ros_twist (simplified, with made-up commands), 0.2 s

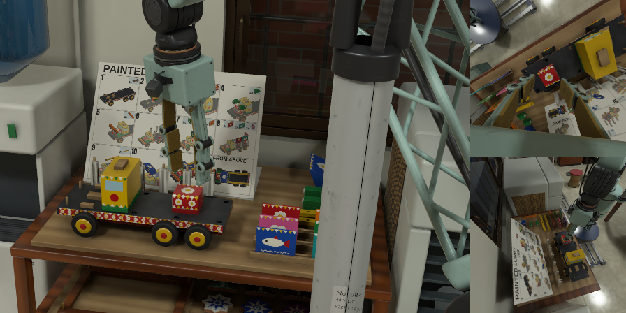R 665 505 170, 11 -8 -99, 59 81 0, 72. Camera -606 243 756, 91 12 -40, 15 -99 4

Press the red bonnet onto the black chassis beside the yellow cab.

twist: {linear: {x: 0.004, y: 0.000, z: 0.000}, angular: {x: 0.06, y: 0.05, z: -0.66}}
gripper: {position: 0.072}
